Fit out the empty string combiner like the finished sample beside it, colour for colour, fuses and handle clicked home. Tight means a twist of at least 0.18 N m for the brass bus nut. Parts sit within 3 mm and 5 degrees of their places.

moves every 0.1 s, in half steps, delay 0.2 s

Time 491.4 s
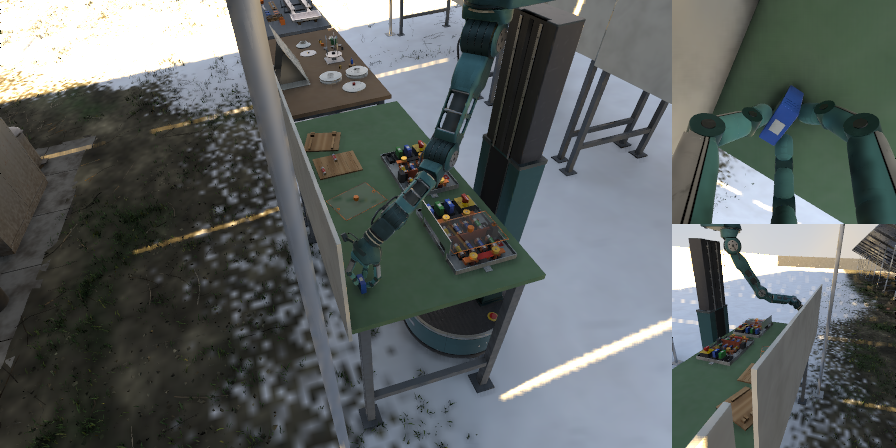C543 R500744449485598485594519528027t500479653i520511653m482511653e567673511

Rt500515494i486492492m515491492
Rt500515493i486491492m515491492
Ri489493494m513492493
R500496500i491494495m511493494
R502470504500506498500i492494495m510493494
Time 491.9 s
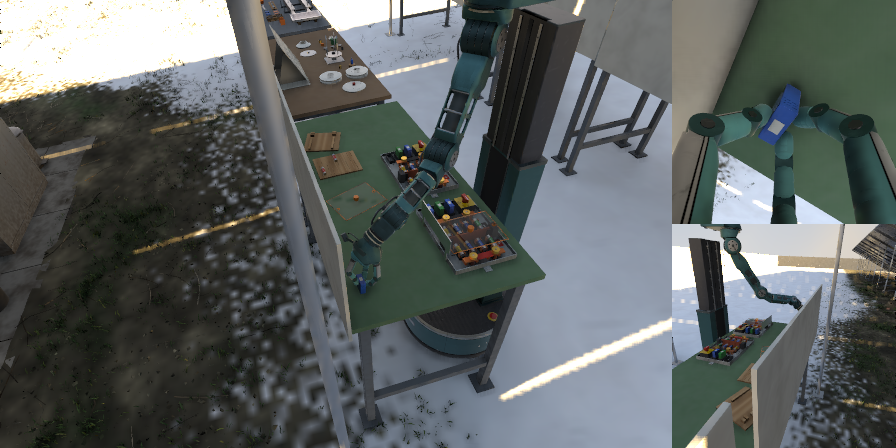C543 R500744449485598485594519528019t500479653i515508650m486508651e567673511

R504440515500514500500i492494495m509493494
R512424550498528500500i492494495m509493494
R524428589498540500500i493494496m509492495
R533448618498552500500i493493496m509492495
R535470631498558500500i493493496m508492495
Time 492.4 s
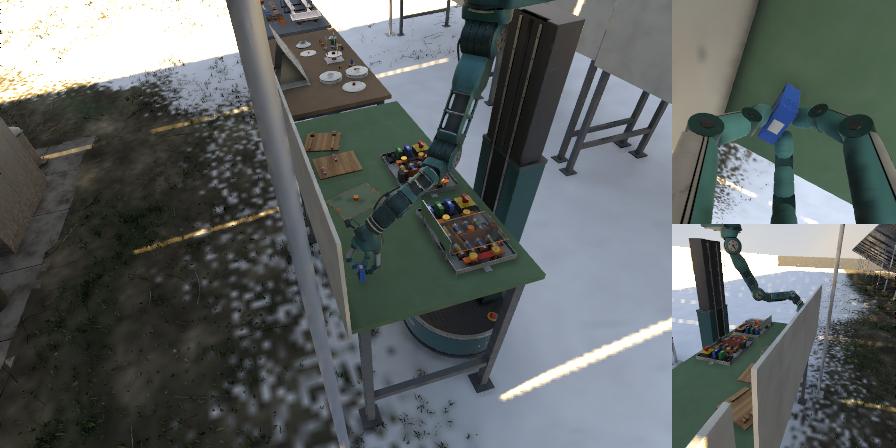C543 R502732456483598487597519515019t500478653i514508650m486508651e571676515

R535486635498564500500i493493496m508491495
R535490635498570500500i494492496m508491495
R535492635498576502500t500516493i494492496m508491495
R535492635500578502500i494492496m507490495
R535492637500580502500i494492496m507490495
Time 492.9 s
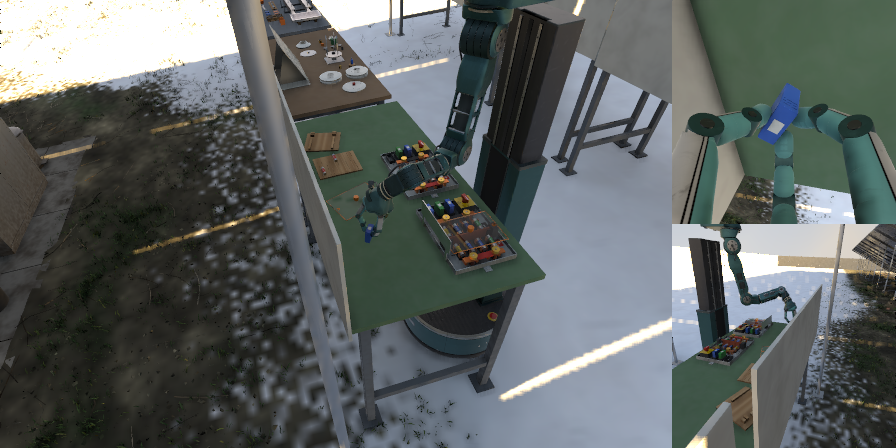C543 R511725489478597494590518461019t500478653i514508650m487508651e584684531

R535490637500582504500i495491496m507490495
R535492637502582504500i495491496m507490495
R535492635502582502500i495491496m507490494
R533492635502580504500i495491496m506489494
R533490635501578506500i496491496m506489494
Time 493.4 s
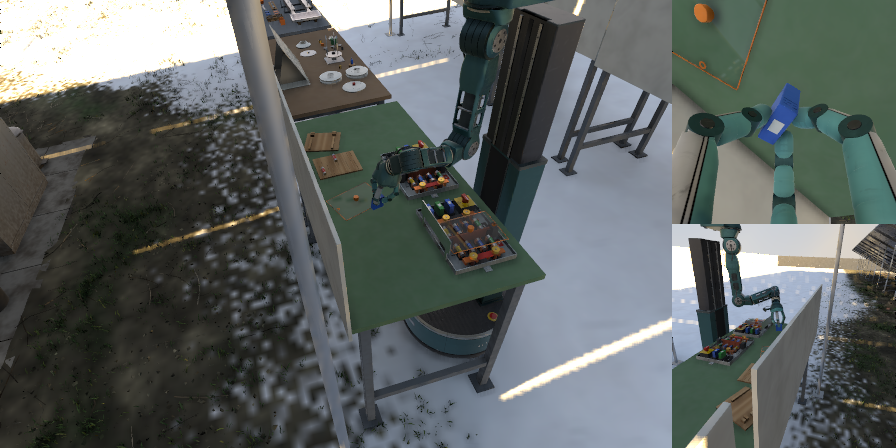C543 R521723525476597509542519411019t500479653i514508650m487508651e592686541

R535490637503572508500t500517492i496491496m506489495
R537490637505564509500i496491496m506489495
R535492637505560509500i497491496m505489495
R535492637506560505500i497491496m505489495
R533490637504560500500i497491497m505489495
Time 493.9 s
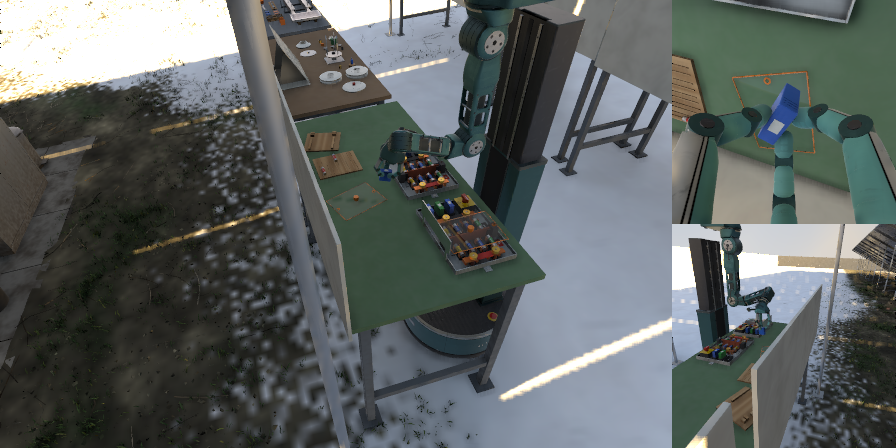C543 R530720559480595523481519404019t500479653i514508650m486508651e599686545

R530490628502556496500i497491497m505489495
R524492607500544496500i498491497m505489495
R517496580500532496500i498490497m504489495
R509498545i498490497m504489496
R504498519502506498500i498490497m504489496
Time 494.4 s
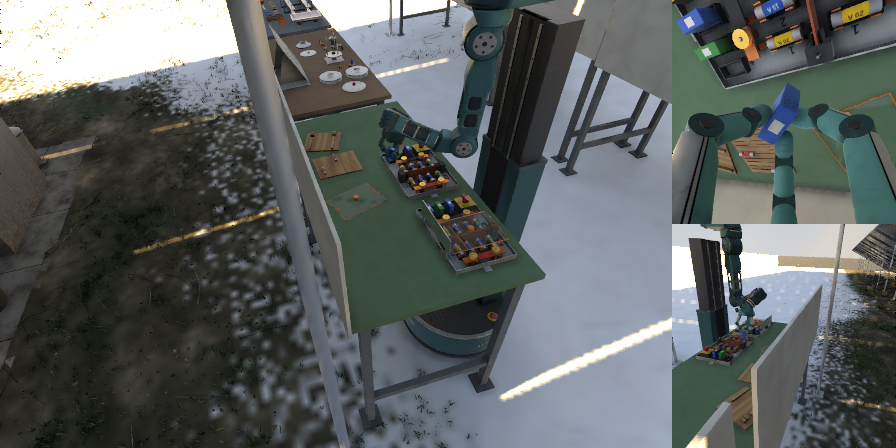C543 R538718590493595530440520422019t500479653i514508650m486508651e594686545

Ri498490497m505489496
Ri498490497m505489496
Ri498490498m505489496 B500500501
Ri498490497m504489495 B497500509
Ri498490497m504489495 B492500524
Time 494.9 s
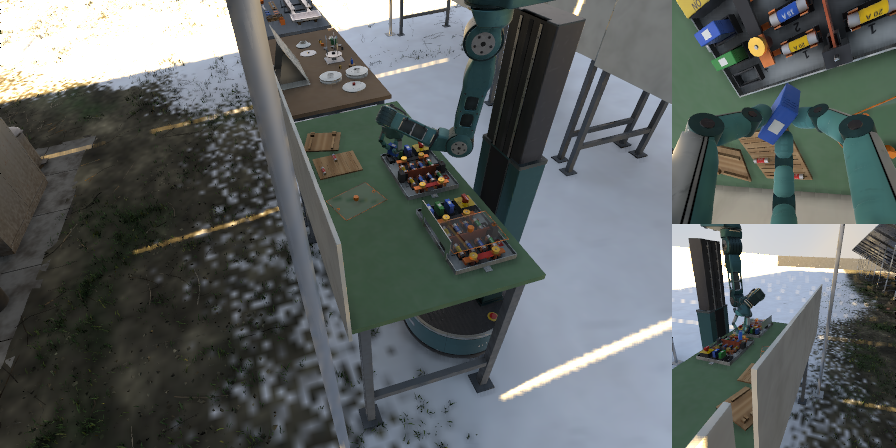C543 R539717594495595530436521426019t500479653i514508650m486508651e591686546

R502500498i498490497m504489496 B486499542
Ri498490497m504489496 B481499557
Ri498490497m504489496 B478499566
Ri498490497m505489496 B477499570
R500500500i498490497m505489496 B477499569
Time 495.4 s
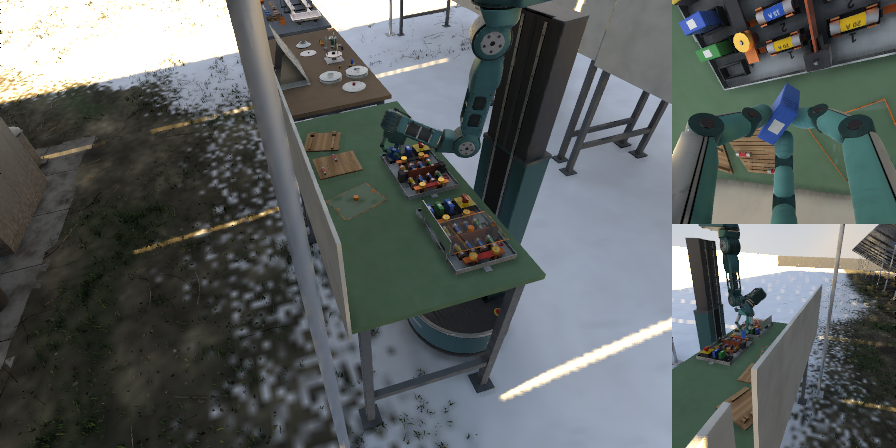C543 R540718586492595530447521418019t500479653i514508650m486508651e596686545

Rt500518492i498490497m504489496 B479499563
Ri498490497m504489495 B483499552
Rt500518491i498490497m504489495 B488499537
R498500500i498490497m504489495 B494500518
Ri498490497m504489496
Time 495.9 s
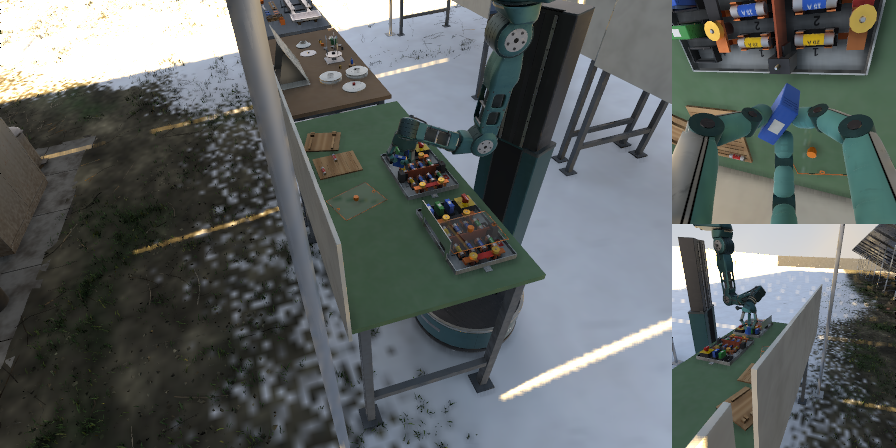C543 R544718572485595527466521408019t500479653i514508650m486508651e608686545

R496500502i498490497m504489496
Ri498490497m505489496
R500500500i498490497m505489496
Ri498490497m505489496
Ri498490497m504489496
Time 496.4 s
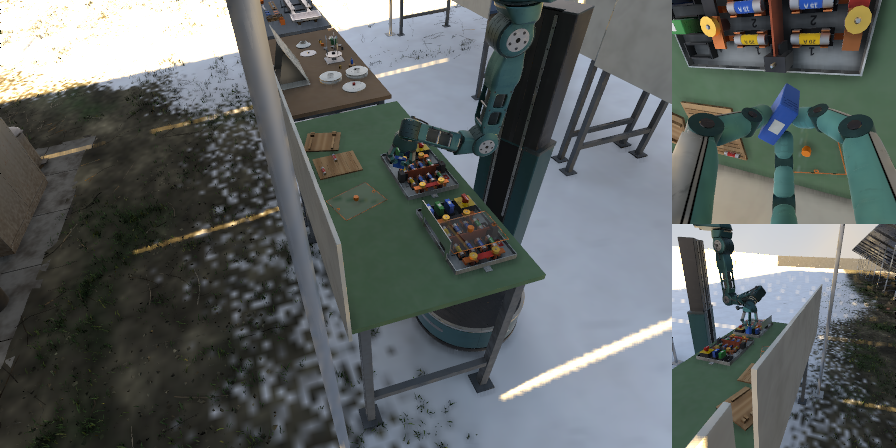C543 R544718571485595527468521408019t500479653i514508650m486508651e610686545

Ri498490497m504489496
Ri498490497m504489496
Ri498490497m505489496
Ri498490497m505489496
R499502510500504500500i498490497m505489495
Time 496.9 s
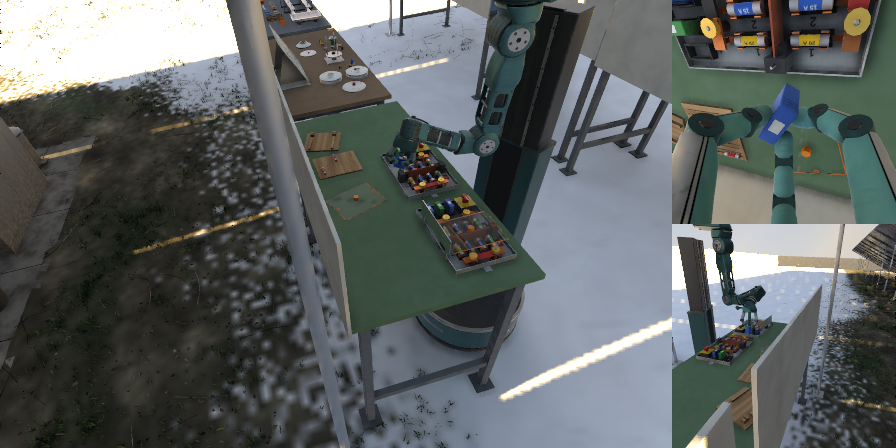C543 R544718571485595527468521408019t500479653i514508650m486508651e610686545

R496506536498514498500i498490497m504489495
R492514570498528498500i498490497m504489495
R486522603498548498500i498490497m504489496
R482526625496564500500i498490497m505489496
R481528633496570504500i498490497m505489496
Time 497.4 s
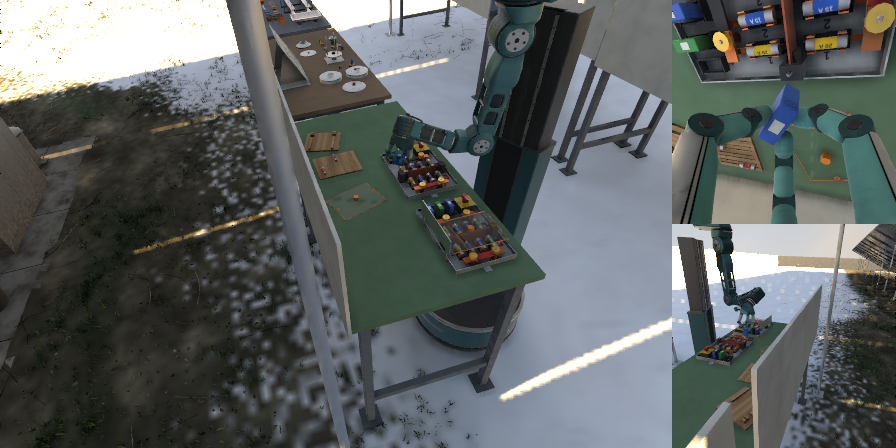C543 R543720581490596528455520413019t500479652i514508650m486508651e606685546

R483530633495570507500i498490497m505489496
R486536619493566505500i498490497m504489496
R488538605490562503500i498490497m504489495
R490536573489552495500i498490497m505489495
R494530540487540486500i498490497m504489496
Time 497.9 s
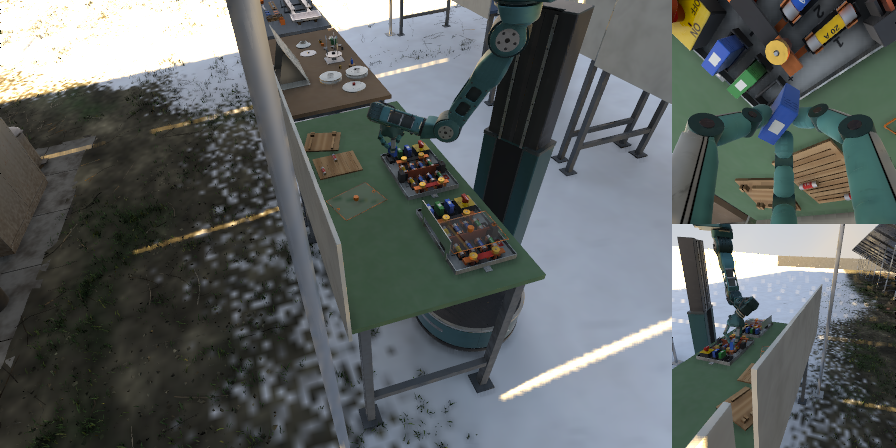C543 R539729613503597524413514453019t500479652i514508650m486508651e584679560

R496520514490526485500i498490497m504489496
R500508504495514491500i498490497m504489496
Ri498490497m505489496
R502500496i498490497m505489496
Ri498490497m505489496
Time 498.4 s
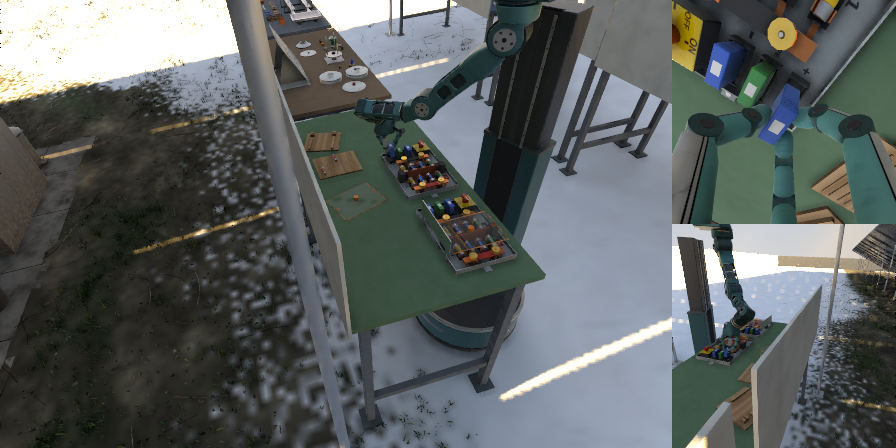C543 R538734621516598513405519476019t500479652i514508650m486508651e567664576

Ri498490497m505489495
R500502500500500502500i498490497m505489495
R500506502501498512500i498490497m505489495
R502512502501496522500i498490497m504489496
R504518500500496518500i498490497m504489496
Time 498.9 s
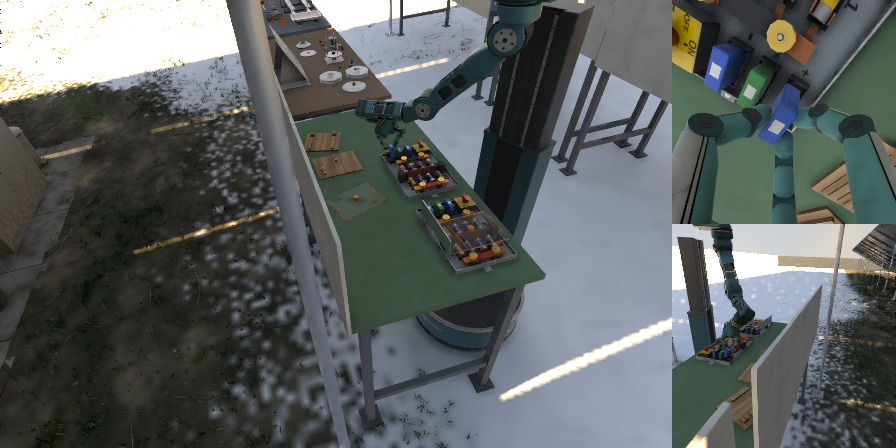C543 R539735621515598513404517476019t500479652i514508650m486508651e567665576

R502524498499498510500i498490497m504489496
R498528500i498490497m505489495
R498528502i498490497m505489495
R498518502i498490497m504489496
Ri498490497m504489496
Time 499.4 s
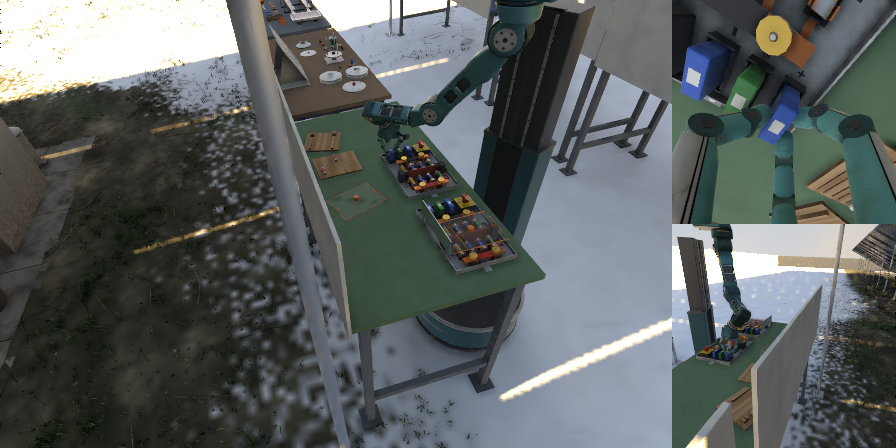C543 R539740621503599513404507474019t500479652i514508650m486508651e573669574

Ri498490497m504489496
Ri498490497m505489495
Rt500514494i497495498m505493497
Rt500505498i499497499m501497499
Rt500499500i501500500m499500500
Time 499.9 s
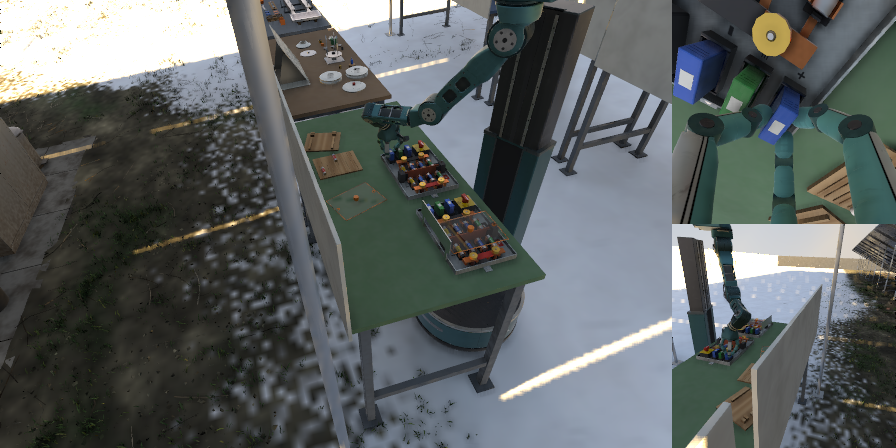C543 R538742621503599514404507474019t500479652i514508650m486508651e573669574

Rt500499500i501501500m499501500
Rt500499500i502501500m498501500
Rt500499499i503502500m498501500
Rm498501500
Rm498501500
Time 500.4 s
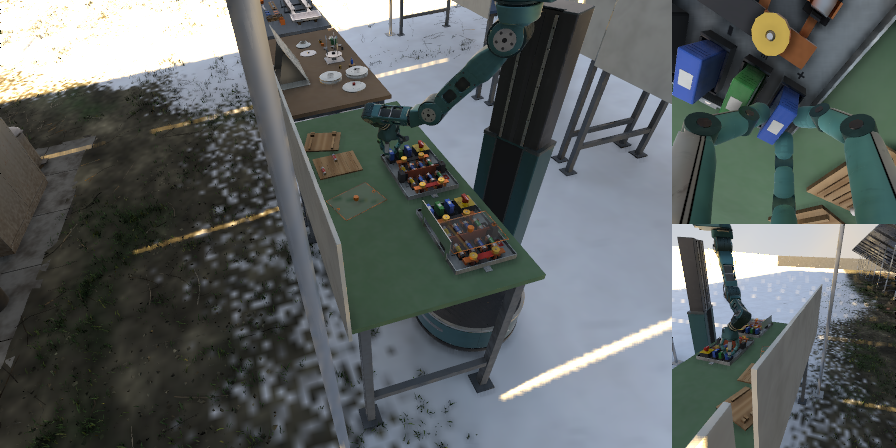C543 R538742621504599514404507474023t500476653i516509650m485509651e573669574

R500496500
R500474500
R498450496502498500500
R480450465504480504500i501500501m498501501
R458464427503460508500i502501502m497502501
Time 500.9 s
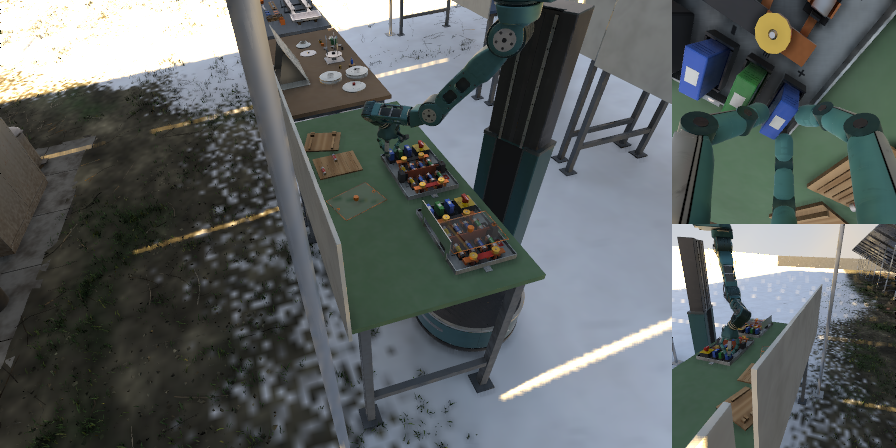C543 R538740621504599513404507474027t500475652i518510650m483510651e573669574

R439482396496446502500
R427492383491438493500i502501501
R421498380489428491500
R423502381491420495500m499501500
R425502381490416497500
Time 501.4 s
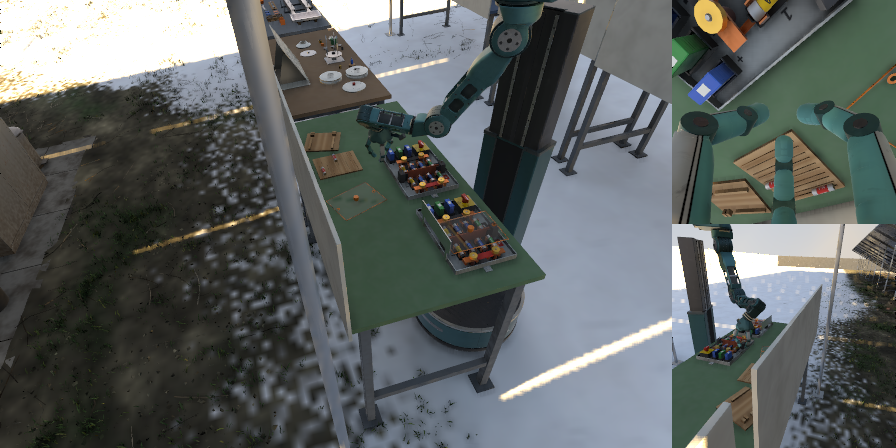C543 R525732599498599511422505437030t500475652i520512652m480512652e575674562

R425502379491416495500
R425512381493422495500
R430526387494430495500
R447542417496450498500
R467550450496468500500
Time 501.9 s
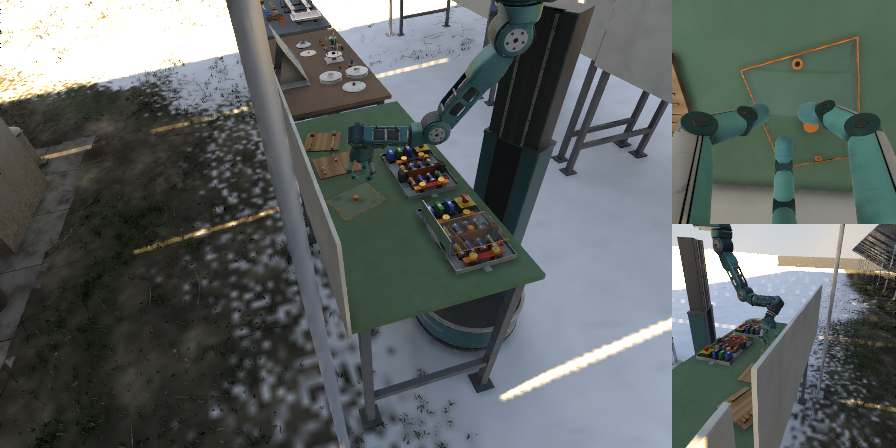C543 R505734568499600502484502401032t500475652i521512652m479512652e569672549

R488536481498484500500
R496514496
hold
hold
hold
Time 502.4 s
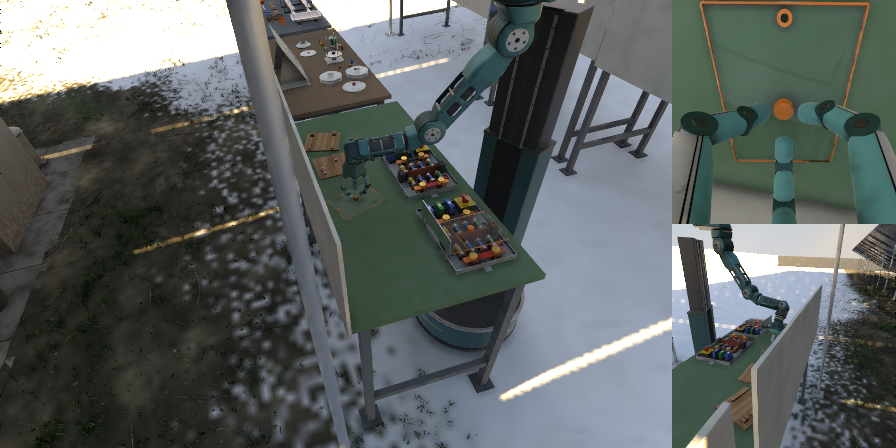C543 R499742559500600501506501400032t500475652i521512652m479512652e564669543

hold
hold
R500500502
hold
hold
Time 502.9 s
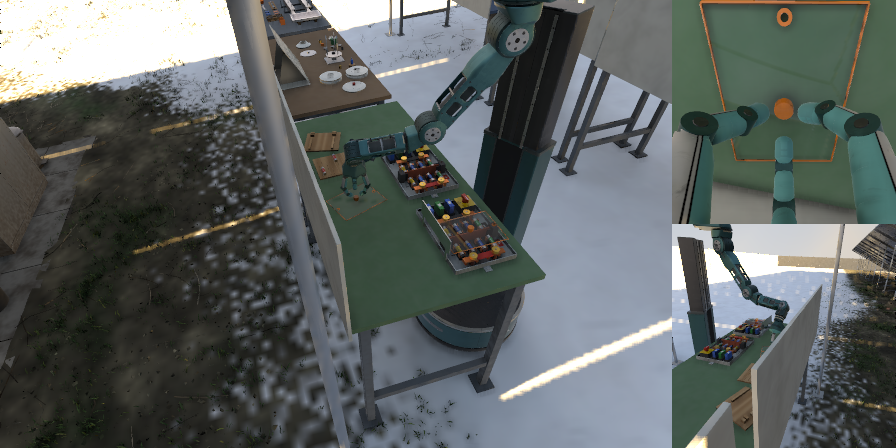C543 R499742559500600501505501400032t500475652i521512652m479512652e564669544

hold
R498516500t500499500i501501500m499500500
R498532500498502502500
R500538500
R500532500
R500520500
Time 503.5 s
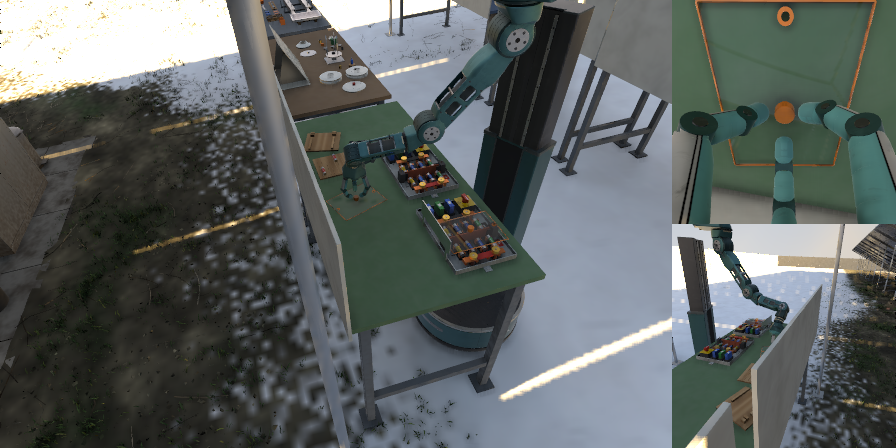C543 R499745559500600500505500400033t500475652i521512652m479512652e563668544

hold
hold
hold
hold
Rt500502501i498499500m502499500
Rt500507500i493496500m507496500
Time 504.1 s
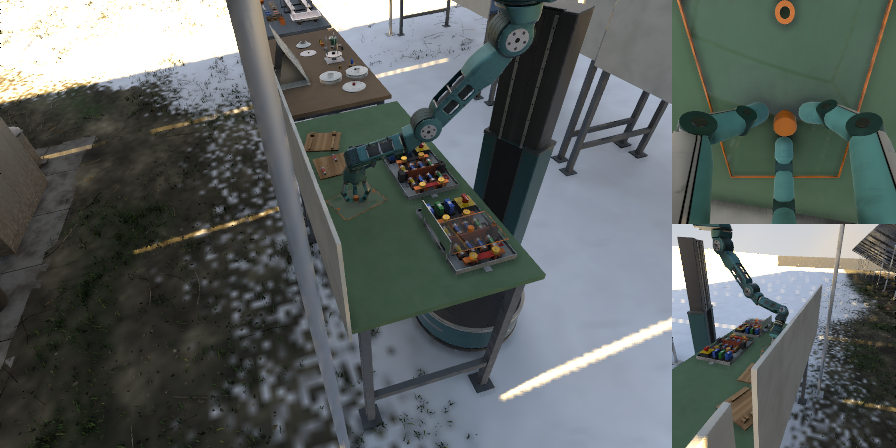C543 R499749559499600500504500400034t500475652i522513653m478513652e560666544

Rt500504500i498499500m502499500
Rt500506497i491495496m508495496
Rt500501500i498499500m502499500
Rt500503501m502499501
Rt500501500i497499499m502499500
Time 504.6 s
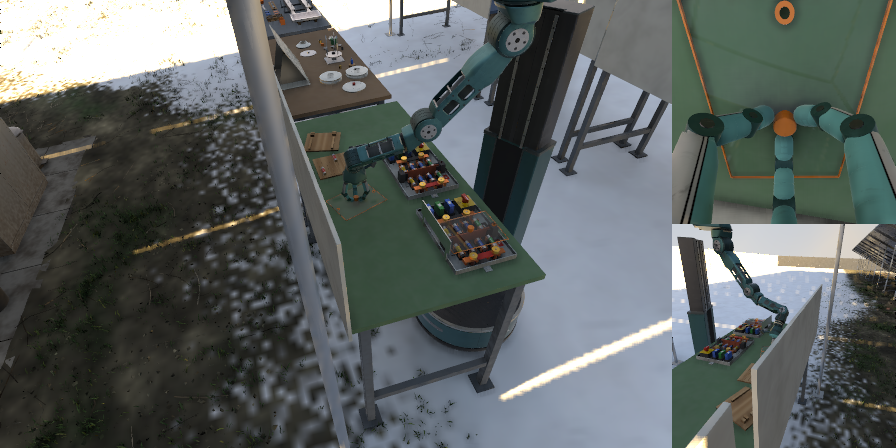C543 R499749559499600500504500400020t500481651i516509651m484509651e560666544

Rt500509495i487492492m512493492
Rt500516490i478487485m521488485
Rt500517490i477487485m522487485
R500494500m521488487
R504468502500502500500t500516492i479488486
R515442506500506500500
R542432517500512500500
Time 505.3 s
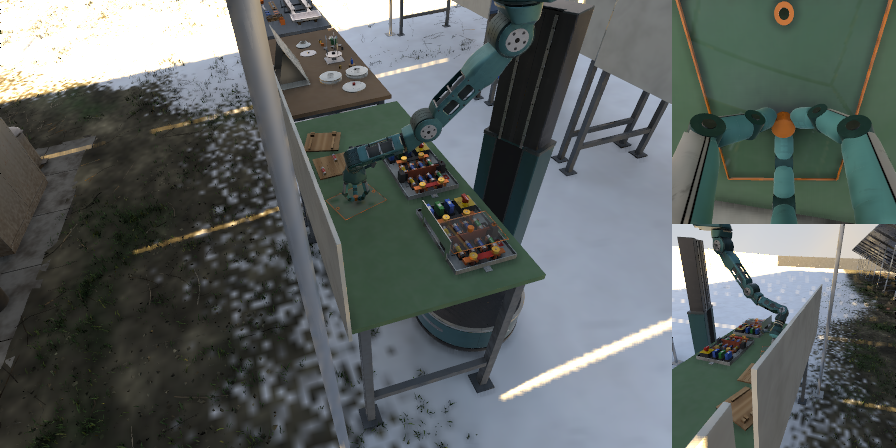C543 R498749559499600500504500400015t500483650i514508650m486508650e561666544

R571436530500516498500
R596452541500522498500
R615468549500526500500
R627484555500526500500
R629490555500526498500
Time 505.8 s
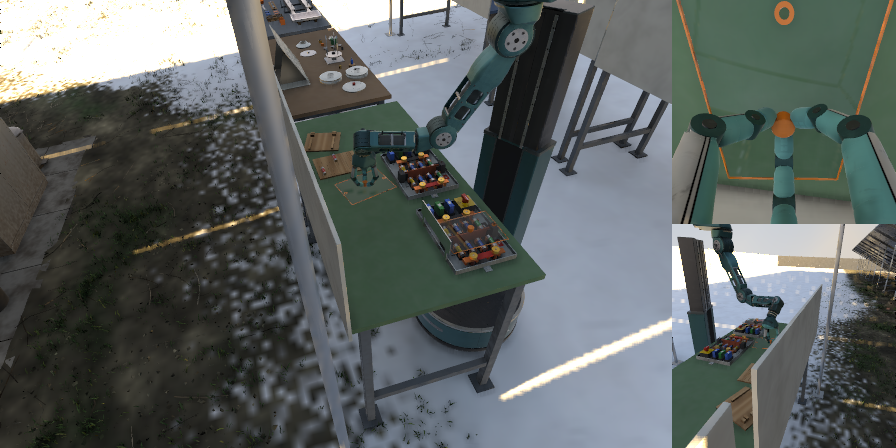C543 R511734564499600500493500400015t500483650i514508650m487508650e577677546

R627492555500520498500
R627492555500512498500
R625492554500506498500
R623492554
R607492546
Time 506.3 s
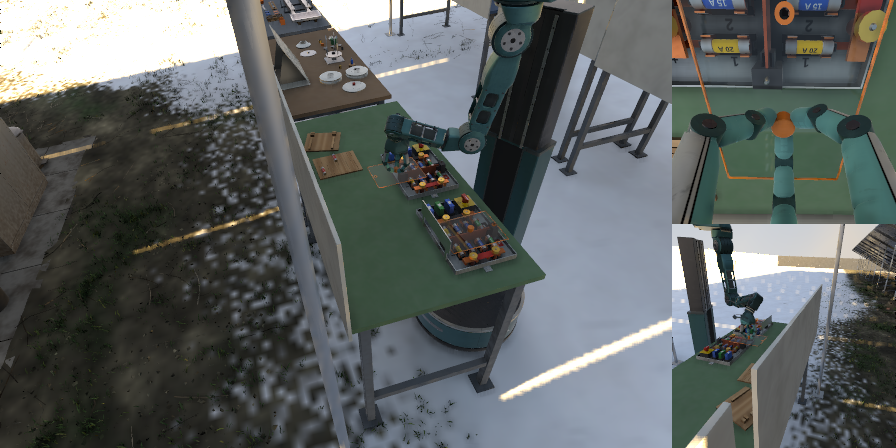C543 R544731578499600500474499403015t500483650i514508650m487508650e604685548

R583494534
R550496520
hold
R502500502
hold
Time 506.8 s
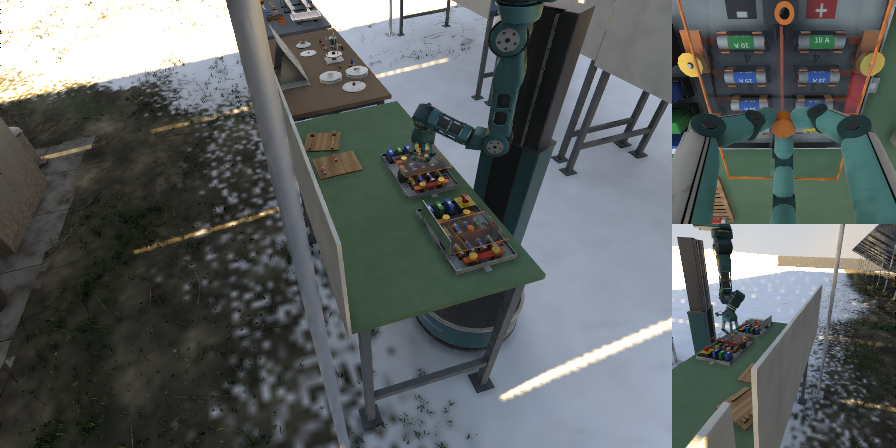C543 R569730588499600499473499404015t500483650i514508650m487508650e622685543

hold
Rt500517491i480487487m520487487
Ri480487487m520487487
Ri480487487m520487487
R500502500i480487486m520487486
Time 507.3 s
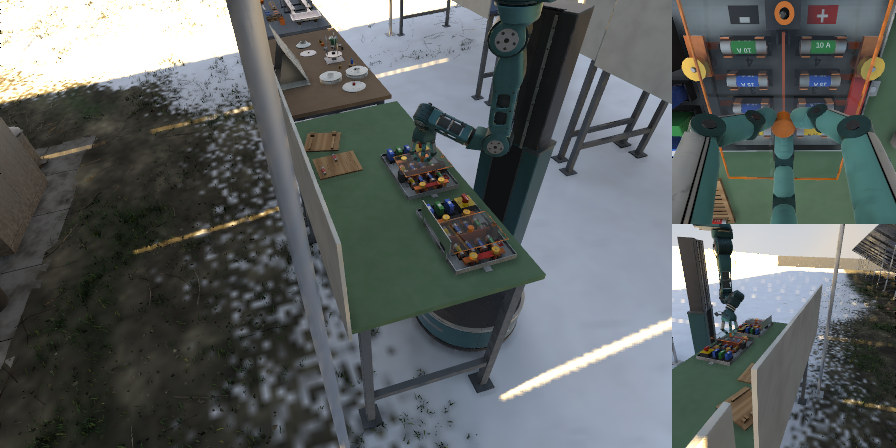C543 R569730589500600500473500404015t500483650i514508650m487508650e622685543

R500516500502498500500i480487486m520487486
R500530500i480487486m520487486
R502534500i480487487m519487487
R500528500i480487487m519487487
R500516500i480487487m519487487
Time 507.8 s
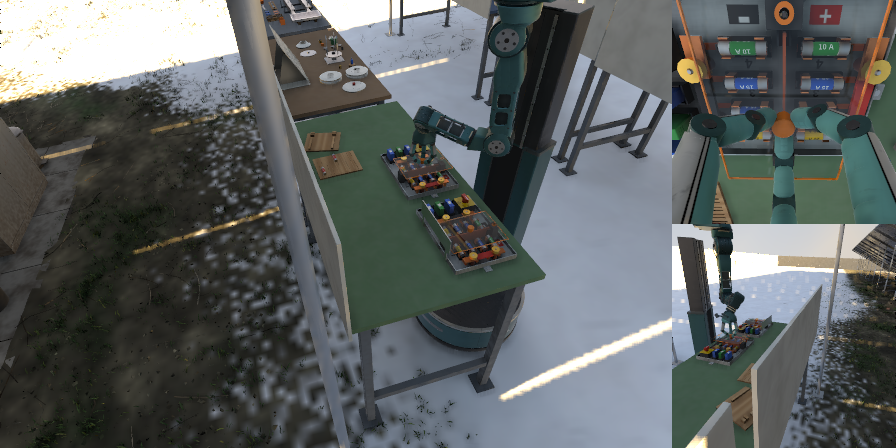C543 R569733589500600501474501403015t500483650i514508650m487508650e623685542

Ri480487487m519487487
R500500500i480487487m519487487
Ri480487487m519487487
Rt500512494i485490491m514490491
Rt500504499i496497498m504497498
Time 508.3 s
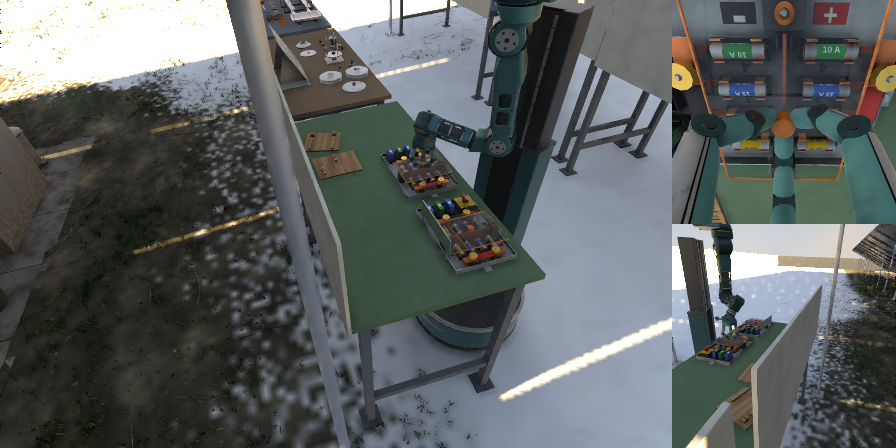C543 R569737589500600501474501403015t500483650i514508651m486508650e624685542

Rt500499500i501500500m499500500
Rt500499500i501501500
Rt500498500i501501500m499501500
Rt500498500i502501500m498501500
Rt500493500i507504500m493504500
Rt500493501i507504501m492504501
Rt500494501i506504501
hold
Rm498501501
